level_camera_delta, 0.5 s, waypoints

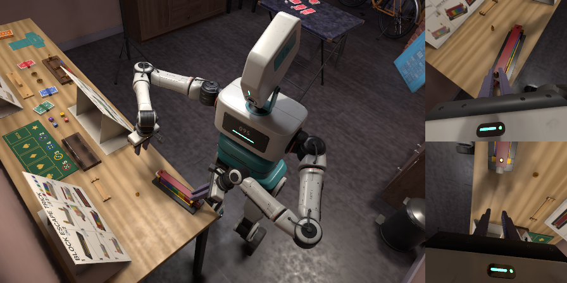R -233 1058 834, -20 96 18, -66 0 -75, 32. L 16 1105 637, -62 78 9, 14 0 99, 15. Base. Camera 1192, 6 76 65, 100 -8 0

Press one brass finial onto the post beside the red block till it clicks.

R500500500 L500487500500500500512 B500500500
